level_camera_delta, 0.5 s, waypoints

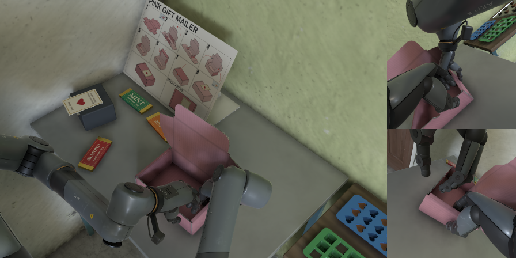R 48 993 574, 0 100 0, -69 0 72, 4, tips 15 37 122, 24 57 124, 6 58 123, -14 61 120. L -26 924 522, 12 99 11, -77 16 -62, 29, tips 17 -24 123, 26 -69 125, 6 -70 125, -15 -70 121. Base. Camera 1024, 0 75 66, 100 0 0

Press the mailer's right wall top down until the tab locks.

R500508500500500500497t503519493i499487494m500493497r500500500 L505509501499497500499t500500500i500499500m500500500r500500500 B500500500
